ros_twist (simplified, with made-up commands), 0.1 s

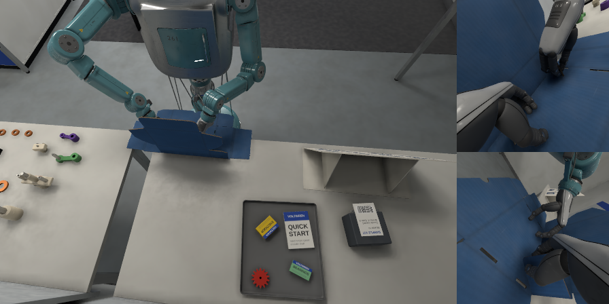R 460 -83 843, 32 -6 -94, 22 97 1, 0, tips 19 48 120, 21 61 125, 5 56 123. L 446 58 837, -3 -12 -99, -91 41 -2, 43, tips 16 -17 124, 21 -76 125, 4 -75 124. Base. Camera 965 271 1791, -44 -7 -90, -7 100 -5

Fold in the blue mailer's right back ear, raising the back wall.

right_twist: {linear: {x: -0.001, y: 0.002, z: -0.045}, angular: {x: 0.00, y: 0.00, z: 0.00}}
right_gripper: {position: 0.000}
right_thumb: {thumb_x: 0.000, thumb_y: 0.000, thumb_z: 0.000}
right_index: {index_x: 0.000, index_y: 0.000, index_z: 0.000}
right_middle: {middle_x: 0.000, middle_y: 0.000, middle_z: 0.000}
left_twist: {linear: {x: 0.000, y: 0.000, z: 0.000}, angular: {x: 0.00, y: 0.00, z: 0.00}}
left_gripper: {position: 0.044}
left_thumb: {thumb_x: -0.003, thumb_y: 0.014, thumb_z: -0.002}
left_index: {index_x: 0.000, index_y: -0.012, index_z: 0.000}
left_middle: {middle_x: 0.000, middle_y: 0.000, middle_z: 0.000}
cmd_vel: {linear: {x: 0.000, y: 0.000}, angular: {z: 0.00}}
